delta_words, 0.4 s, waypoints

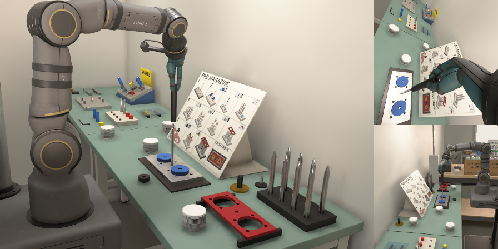R -31 219 1105, -1 100 -1, 18 1 98, 10, tips 14 26 104, 21 48 106, 5 48 105. Base. Camera 1340, 1 29 96, 100 -3 0

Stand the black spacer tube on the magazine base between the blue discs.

R down 12 close 10t500508498i498495498m501497499 B500500500
